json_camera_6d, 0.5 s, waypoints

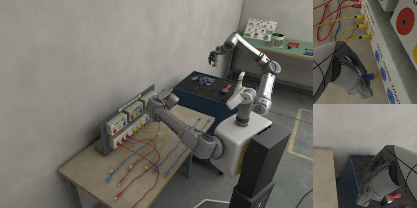R 414 -292 1756, -17 86 49, -33 -52 79, 9, tips 17 32 122, 18 69 124, 6 47 80, -10 43 72. L -14 114 1830, -34 36 87, 48 -72 49, 1, tips 18 -38 122, 19 -63 123, 7 -49 68, -11 -47 60. Base. Camera 1171, 1 -84 -54
{"right": {"position": [0.414, -0.292, 1.756], "rotation": [-0.929, 0.029, -0.370, -0.331, -0.516, 0.790], "gripper": 0.009, "thumb": [0.017, 0.032, 0.122], "index": [0.018, 0.069, 0.124], "middle": [0.006, 0.047, 0.080], "ring": [-0.010, 0.043, 0.072]}, "left": {"position": [-0.014, 0.114, 1.830], "rotation": [-0.806, -0.587, -0.075, 0.481, -0.724, 0.494], "gripper": 0.001, "thumb": [0.018, -0.038, 0.122], "index": [0.019, -0.063, 0.123], "middle": [0.007, -0.049, 0.068], "ring": [-0.011, -0.047, 0.060]}, "base": [0.000, 0.000, 0.000]}

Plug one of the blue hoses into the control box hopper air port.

{"right": {"position": [0.414, -0.292, 1.756], "rotation": [-0.929, 0.030, -0.370, -0.331, -0.516, 0.790], "gripper": 0.009, "thumb": [0.017, 0.033, 0.122], "index": [0.018, 0.069, 0.123], "middle": [0.006, 0.047, 0.080], "ring": [-0.010, 0.043, 0.072]}, "left": {"position": [-0.023, 0.110, 1.834], "rotation": [-0.827, -0.556, -0.081, 0.445, -0.737, 0.509], "gripper": 0.000, "thumb": [0.018, -0.044, 0.121], "index": [0.020, -0.057, 0.121], "middle": [0.007, -0.048, 0.068], "ring": [-0.011, -0.046, 0.060]}, "base": [0.000, 0.000, 0.000]}
